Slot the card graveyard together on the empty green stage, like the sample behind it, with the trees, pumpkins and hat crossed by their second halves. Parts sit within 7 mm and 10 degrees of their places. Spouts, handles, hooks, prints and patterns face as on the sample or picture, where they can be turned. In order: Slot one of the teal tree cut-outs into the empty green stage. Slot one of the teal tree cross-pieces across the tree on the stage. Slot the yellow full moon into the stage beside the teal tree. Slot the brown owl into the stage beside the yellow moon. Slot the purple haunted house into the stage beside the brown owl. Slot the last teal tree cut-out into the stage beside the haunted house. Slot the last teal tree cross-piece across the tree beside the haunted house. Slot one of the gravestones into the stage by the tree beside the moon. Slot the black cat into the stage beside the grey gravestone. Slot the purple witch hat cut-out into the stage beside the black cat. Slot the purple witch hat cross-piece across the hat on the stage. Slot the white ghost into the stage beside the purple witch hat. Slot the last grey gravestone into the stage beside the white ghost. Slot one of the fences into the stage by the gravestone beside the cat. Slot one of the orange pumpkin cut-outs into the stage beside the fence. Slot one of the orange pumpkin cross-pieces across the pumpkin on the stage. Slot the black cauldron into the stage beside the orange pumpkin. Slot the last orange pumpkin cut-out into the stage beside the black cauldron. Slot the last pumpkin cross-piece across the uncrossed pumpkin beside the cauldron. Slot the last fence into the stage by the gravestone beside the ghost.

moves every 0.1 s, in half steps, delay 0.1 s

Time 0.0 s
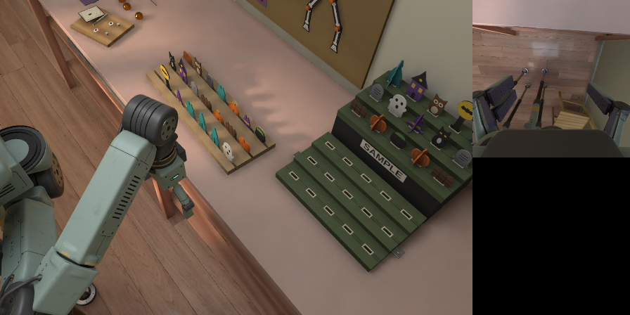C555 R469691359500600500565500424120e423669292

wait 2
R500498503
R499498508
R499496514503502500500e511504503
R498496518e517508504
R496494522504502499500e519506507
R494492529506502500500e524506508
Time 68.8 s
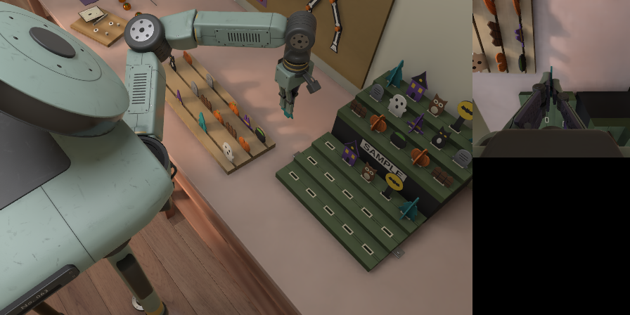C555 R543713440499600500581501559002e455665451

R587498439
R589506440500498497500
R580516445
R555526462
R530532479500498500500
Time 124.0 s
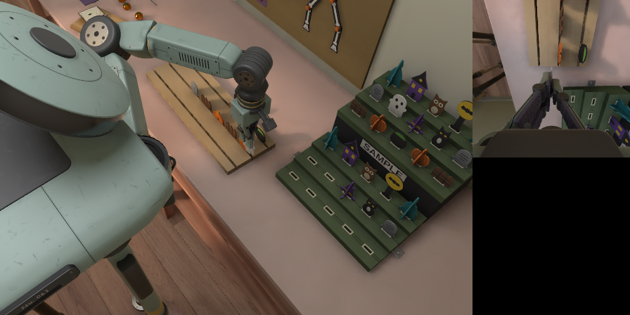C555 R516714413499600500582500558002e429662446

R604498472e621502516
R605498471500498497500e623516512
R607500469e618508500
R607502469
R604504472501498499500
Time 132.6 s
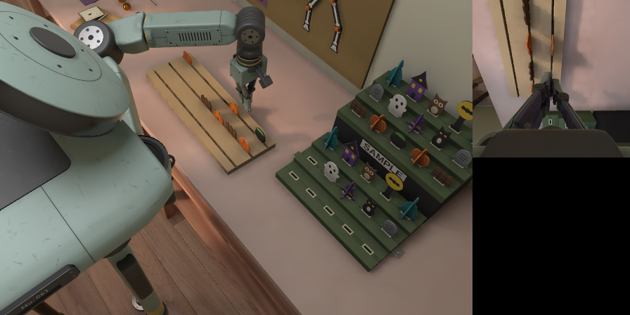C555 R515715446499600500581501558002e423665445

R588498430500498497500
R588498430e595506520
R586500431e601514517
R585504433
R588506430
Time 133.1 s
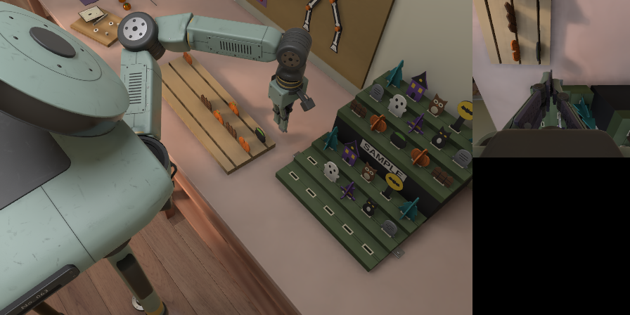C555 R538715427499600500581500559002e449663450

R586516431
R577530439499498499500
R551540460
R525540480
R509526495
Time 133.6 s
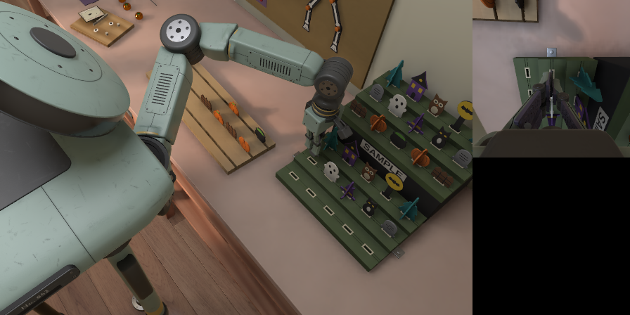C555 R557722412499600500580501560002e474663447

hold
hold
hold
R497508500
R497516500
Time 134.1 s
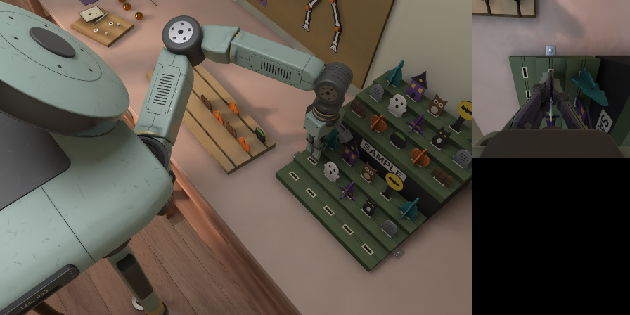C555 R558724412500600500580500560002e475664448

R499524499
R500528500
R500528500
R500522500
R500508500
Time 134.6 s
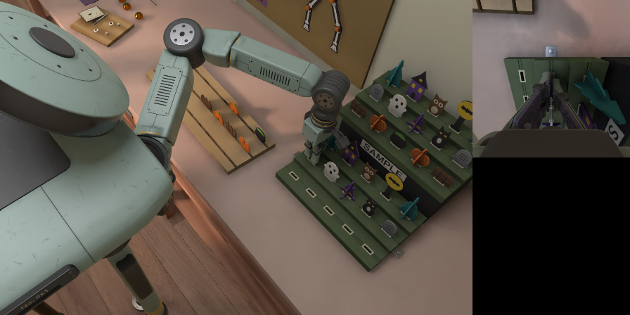C555 R557730412500600500580500560002e475667449

R500504500
R500502500
hold
hold
R500500500500500500510
R500500500500500500514
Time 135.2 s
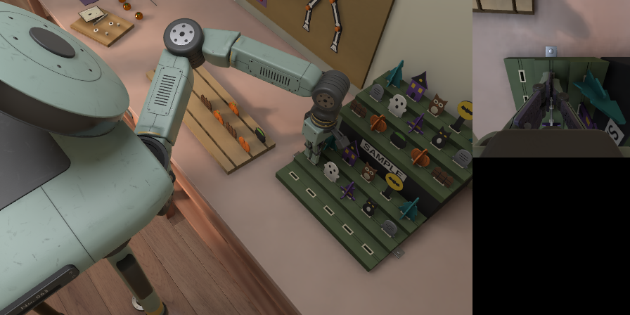C555 R557730412500600500580500560005e475667449

R500498500
hold
hold
R500496500
R500476500
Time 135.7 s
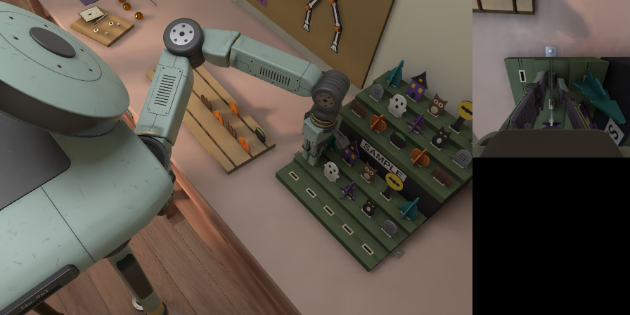C555 R557730412500600500580500560020e475667449

R496456501
R475442511
R453442523
R431462534
R417486542501502501500
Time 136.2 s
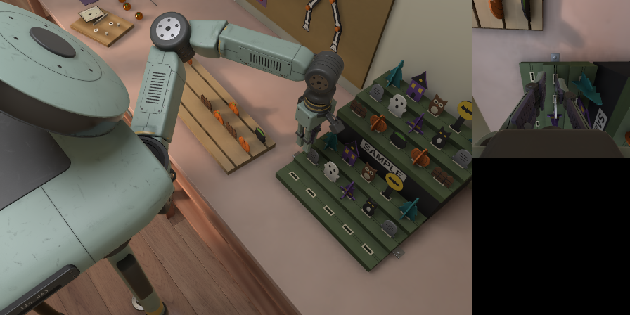C555 R550717415501600500580499560020e468662448

R411500544
R408504544499502501500
R407508545
R408508544
R408510544501502501500
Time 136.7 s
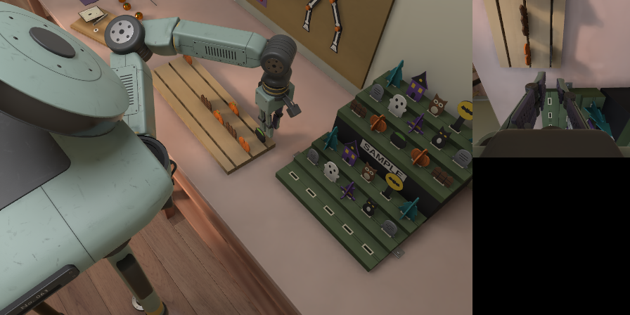C555 R526717427501600500581500559020e441665450

R410514543
R412522543
R420530539500502503500
R446534527
R474532513
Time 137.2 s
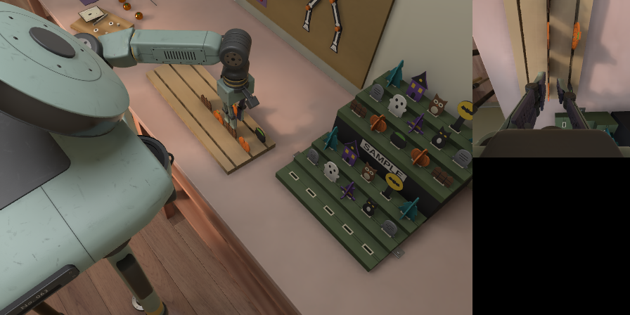C555 R503723438500600500582500557020e415674444

R491522505
R499508501500500500500
hold
hold
R501520499
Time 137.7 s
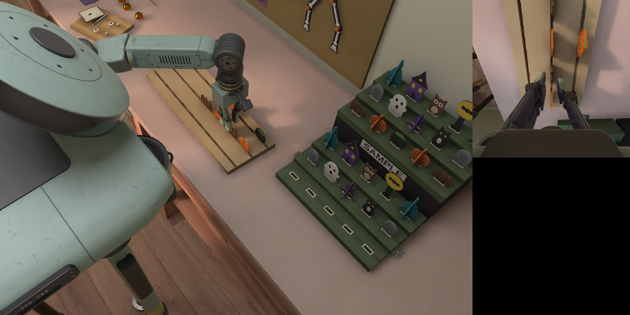C555 R501727439500600500582500557020e411677443

R501540499500500500494
R501544501
R501534501500500500481
R500518500
hold
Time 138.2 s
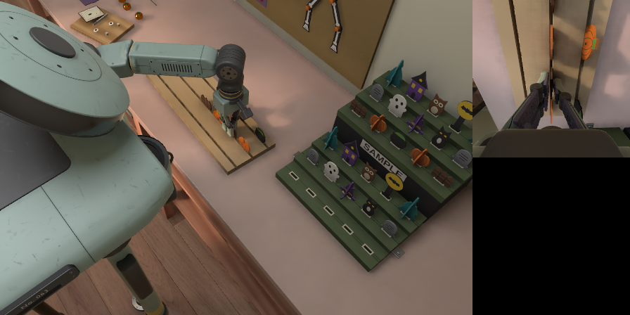C555 R501735439500600500582500557005e411681444

hold
hold
hold
R500498500
R500488500
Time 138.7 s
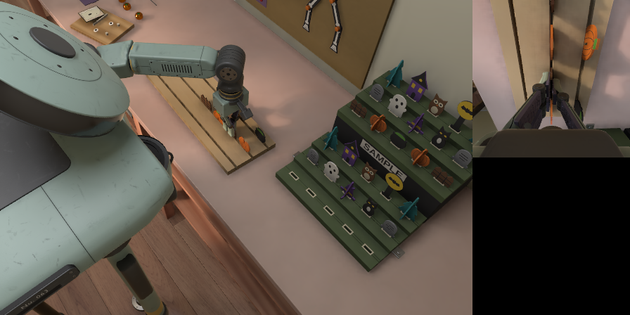C555 R501735439500600500582500557002e411681444

R500472500
R501450499
R506434492
R529436469
R553452442
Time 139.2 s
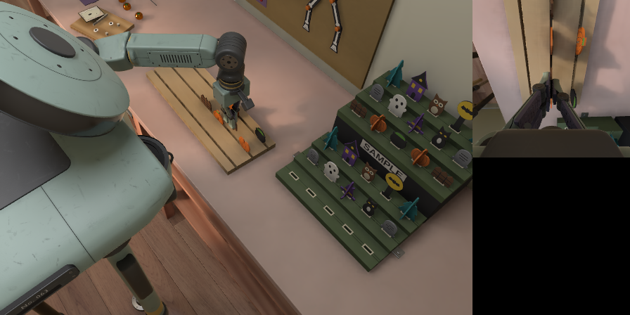C555 R502723438500600500582500557002e412676443

R570470425
R576486419
R579498417499498499500
R579504417
R576506417e614500517
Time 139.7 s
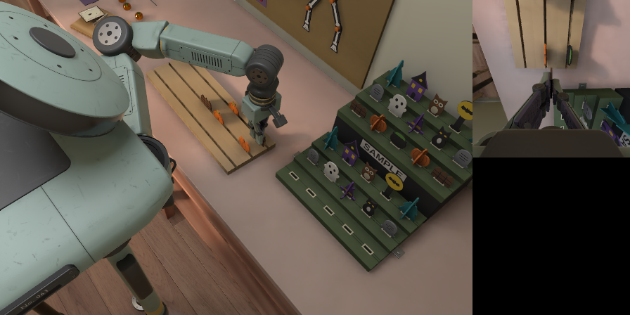C555 R522718417500600500582500558002e435665448

R577504415e620506511
R577506415e619492496
R577504415500498500500e624500489
R577504415e624516486
R577506418e616510474
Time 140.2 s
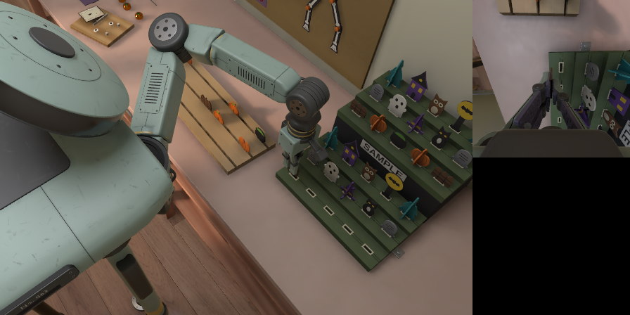C555 R542719394499600500581501558002e468663449

R576506417
R574504418
R576504419500498497500
R578506420
R579508417
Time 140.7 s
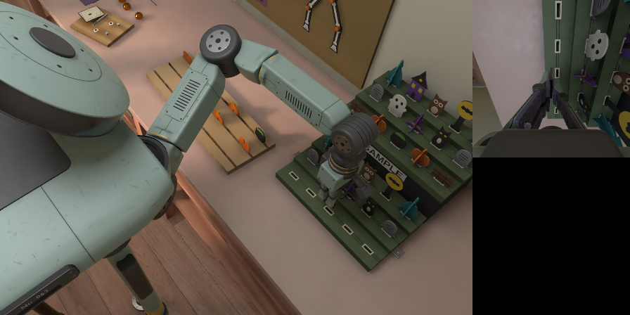C555 R563721371499600501580500559002e498663437

R576510419
R574516421
R571524426
R551532449499498499500
R527536473
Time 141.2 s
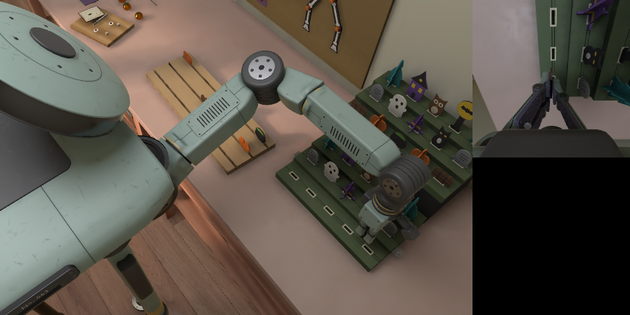C555 R583725350499600501580501559002e521665418

R510524494
hold
R500500500
hold
R501502501
R503508503
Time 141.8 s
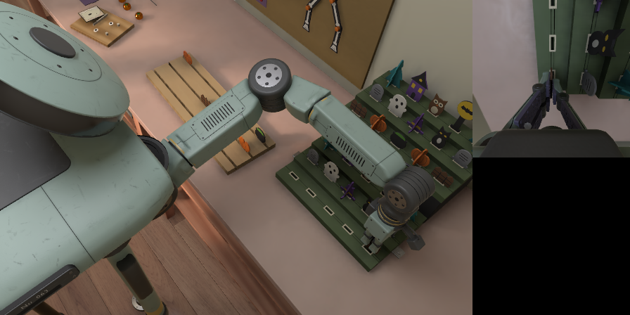C555 R585729348500600500580500560002e524668415

R504516502
R503524500
R500528500
R500526500
R501522501
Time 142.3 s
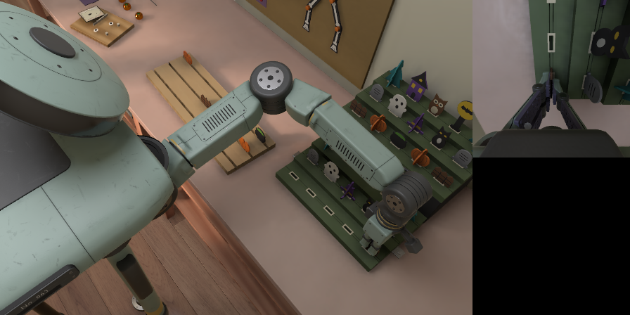C555 R585735348500600500580500560002e525670415

R501510501
R501506501
R500504503
hold
hold
R500502500500500500510
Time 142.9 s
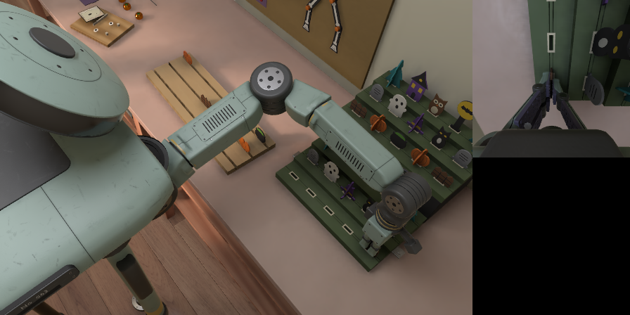C555 R585735348500600500580500560002e525670415

R500500500500500500514
hold
hold
hold
R501494501
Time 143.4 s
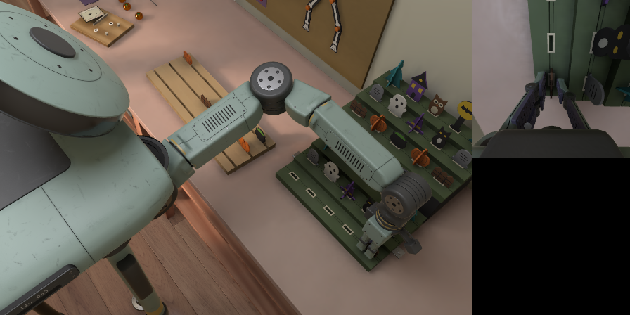C555 R585735348500600500580500560020e525670415

R500472500
R496448504
R474442525
R450446552
R434464570
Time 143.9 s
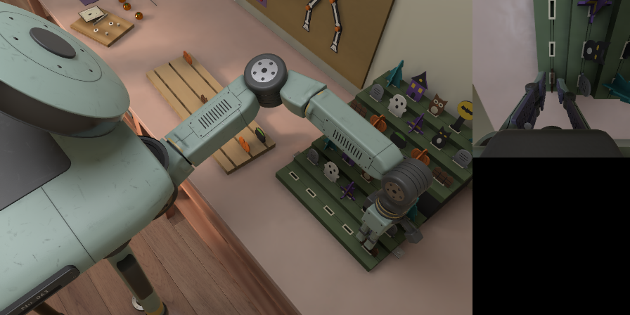C555 R582725352500600500580500560020e522666417

R426480576500502500500e432518580
R423492579e429532579
R423498582
R422498580
R423498579
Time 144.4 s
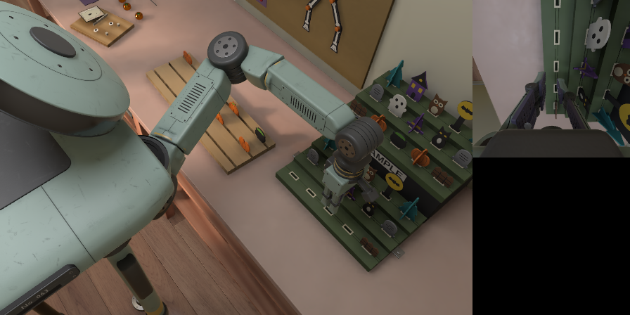C555 R562720373501600500580499559020e502667437

R422500580500502503500
R422500580e393502542
R420498582501502501500e386502534
R423498579e389514529
R423500579e388520522
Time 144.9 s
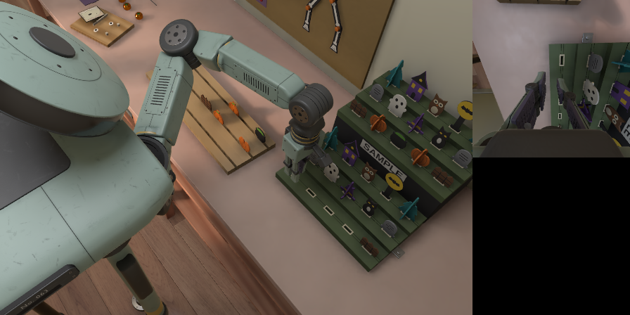C555 R541719394501600500581499558020e473668450

R423500582
R423500579500502503500
R423502579e387518496
R425510578e386512486
R431518572e387494475
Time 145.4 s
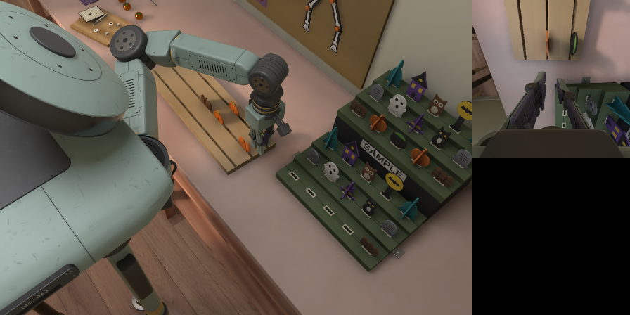C555 R520720416500600500582500558020e442675453

R452528551e425498479
R473532527501502501500e461508489
R491524511
hold
hold
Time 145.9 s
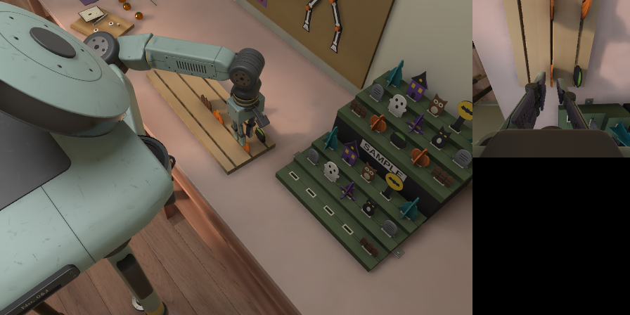C555 R511726426500600500582500557020e424676449

hold
R500522500
R501542501500500500494
R501546501
R501536499500500500480
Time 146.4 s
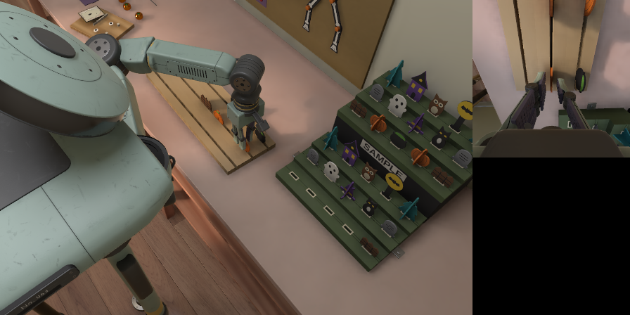C555 R511732426500600500582500557019e424678449

R501518499
R500504500
hold
hold
hold
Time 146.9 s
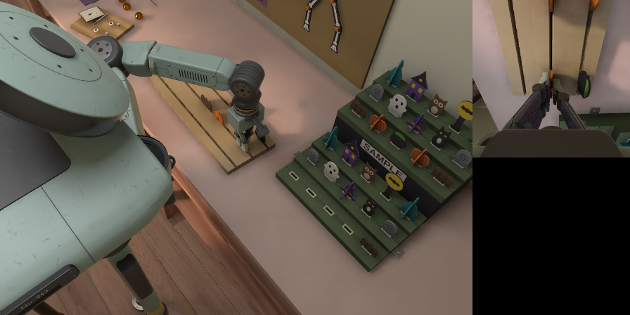C555 R511735426500600500582500557003e424681450

R500498500
R500490500
R500476500
R500456500
R504442496
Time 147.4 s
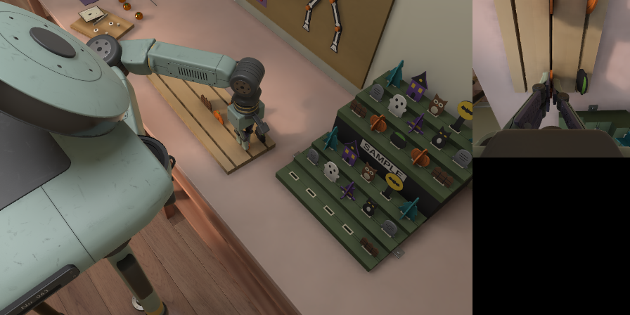C555 R511730426500600500582500557002e424678449

R526446475
R550458451500498500500
R568474435
R572488428
R575496425
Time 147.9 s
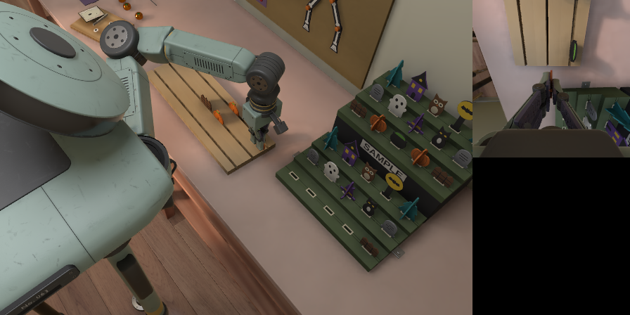C555 R522720415499600500582500558002e437670451

R574502426
R574504426499498499500
R574504426e611500490
R577502427e617518487
R577504427e615514476
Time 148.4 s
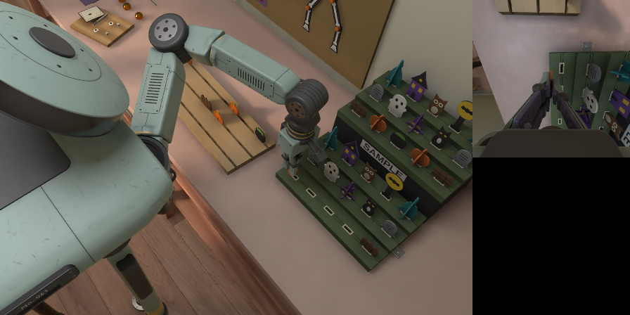C555 R542720394499600500581501558002e467664449

R574504426500498497500
R575504425
R575506425
R575510425500498500500
R572516431
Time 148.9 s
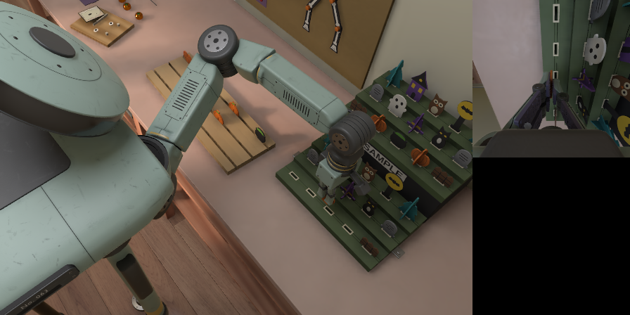C555 R565722372499600500580501559002e502664435

R565524437
R545530457
R525534477
R510522494
R501508499499498499500
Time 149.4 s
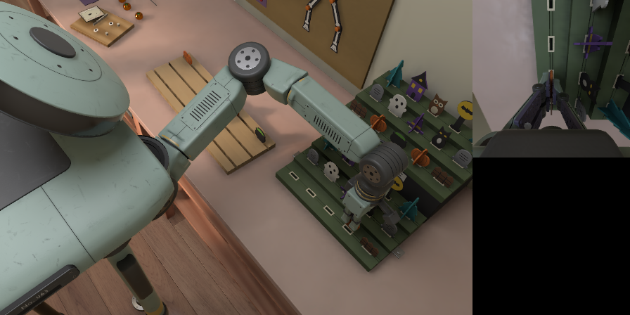C555 R575729362499600500580500560002e513667427

hold
hold
R501508501
R501518501
R500524500
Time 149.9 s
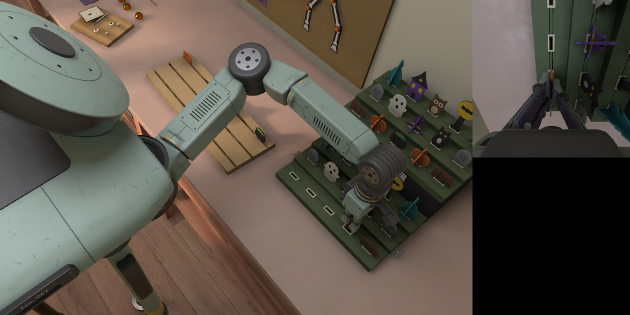C555 R575730362500600500580500560002e513667427

R500528500
R500528500
R499524501
R499510501
R500504503
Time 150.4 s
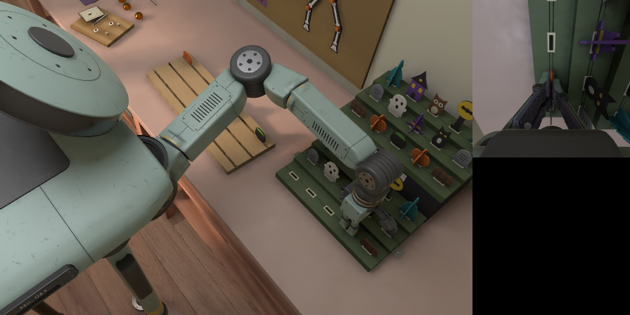C555 R575735361500600500580500560002e514670428

hold
hold
R499502501500500500510
R499500501500500500514
hold
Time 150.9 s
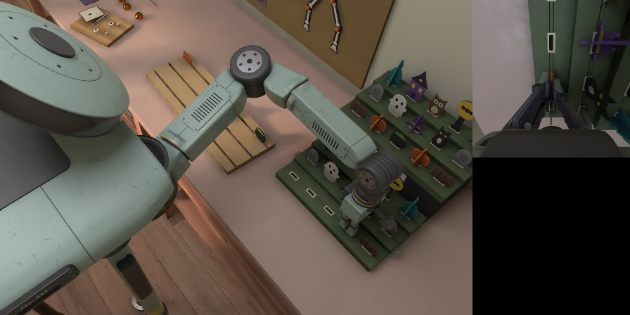C555 R575735362500600500580500560007e514670428

hold
R500498500
R501494501
R500472500
R497448505
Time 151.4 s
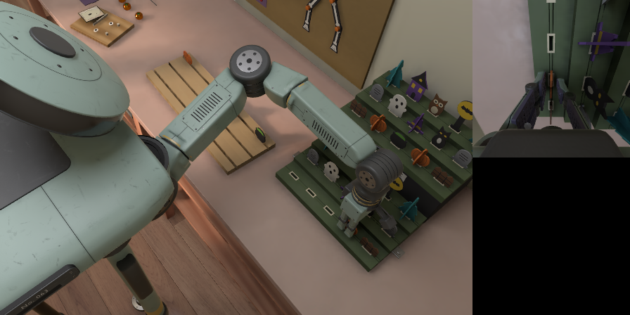C555 R575734362500600500580500560020e514670428

R478440530
R458446558500502500500
R443464580
R435482587
R434494591
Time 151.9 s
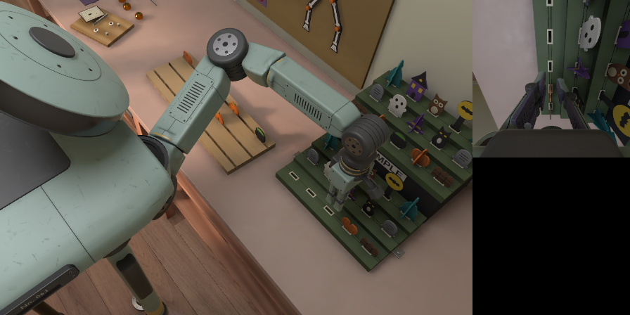C555 R566721375501600500580500560020e502664435

R434498594
R434498594501502501500
R434498591
R432500592
R434500591
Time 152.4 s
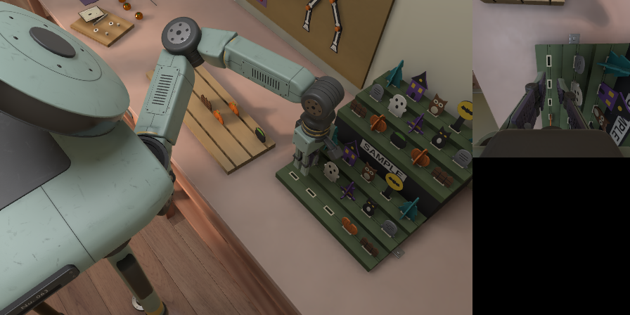C555 R547720400501600500581499559020e475666448

R434500591
R435498592
R437498591
R435498590501502501500
R434498591
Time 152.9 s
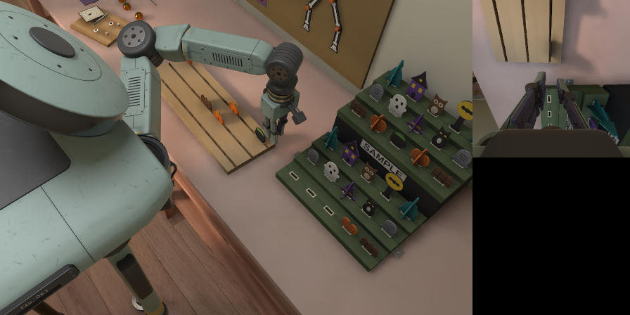C555 R530719425501600500581500559020e447672452

R432498592e413496481
R435500592e421490477
R435504590e430504479
R435512590500502500500
R440518583
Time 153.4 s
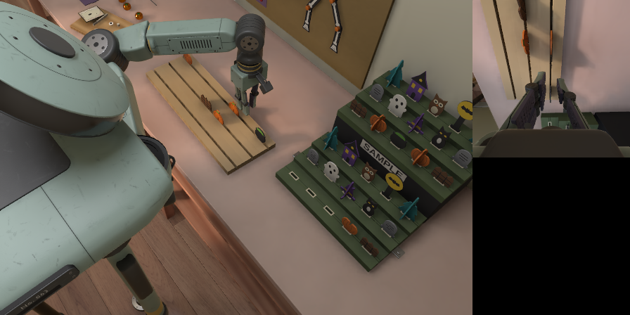C555 R511720450500600500582500558020e424674448

R458528558
R477534531
R492522512
R498508504501500501500
hold
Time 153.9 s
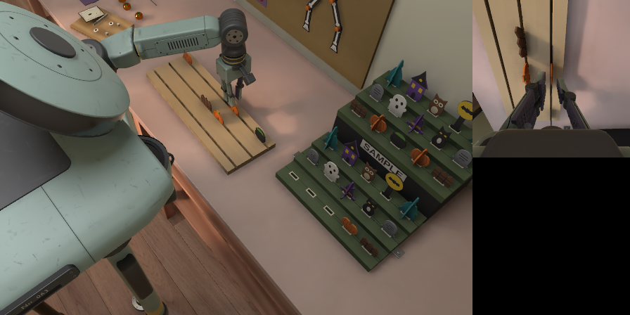C555 R503726461500600500582500557020e415680446

hold
R500512500
R500524500500500500494
R501528499
R501522499500500500480
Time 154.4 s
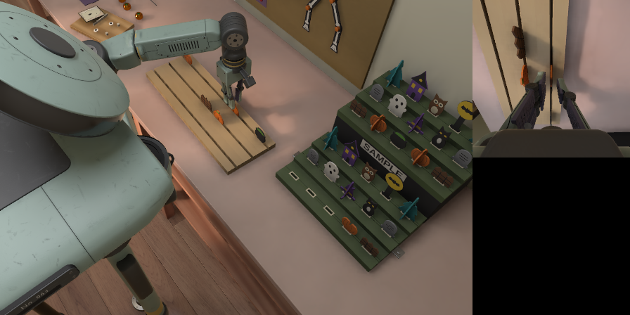C555 R503729461500600500582500557020e415681446

hold
hold
hold
hold
hold
